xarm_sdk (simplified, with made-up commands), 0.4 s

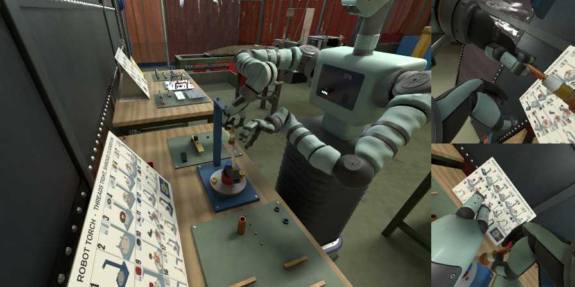R 524 15 286, -1 -4 -100, 100 6 -1, 6, tips 15 26 90, 15 53 91, 5 36 62. L 515 99 283, 75 37 -55, -49 -25 -84, 35, tips 13 -16 105, 20 -63 105, 5 -63 105. Base. Camera 781 569 624, -28 -79 -55, -95 32 1
right.set_servo_cartesian([523.5, 14.6, 286.0, -179.5, 2.5, 93.5])
right.set_gripper_position(67)
right.move_thumb(14.7, 25.6, 90.0)
right.move_index(15.1, 52.8, 90.9)
right.move_middle(5.5, 36.3, 61.9)
left.set_servo_cartesian([514.9, 99.0, 283.3, -123.2, -0.1, -63.5])
left.set_gripper_position(366)
left.move_thumb(12.8, -15.6, 104.7)
left.move_index(19.8, -62.9, 105.1)
left.move_middle(5.3, -62.9, 105.0)
base.move(0.0, 0.0, 0.0)

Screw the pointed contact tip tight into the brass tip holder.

right.set_servo_cartesian([524.0, 12.3, 285.3, -177.6, 1.1, 141.3])
right.set_gripper_position(72)
right.move_thumb(14.7, 25.3, 90.5)
right.move_index(15.0, 53.4, 92.1)
right.move_middle(5.5, 36.0, 62.3)
left.set_servo_cartesian([515.0, 97.4, 283.3, -123.2, -0.1, -63.4])
left.move_thumb(12.9, -15.1, 104.9)
left.move_index(19.8, -63.1, 105.0)
left.move_middle(5.3, -63.0, 105.1)
base.move(0.0, 0.1, 0.0)
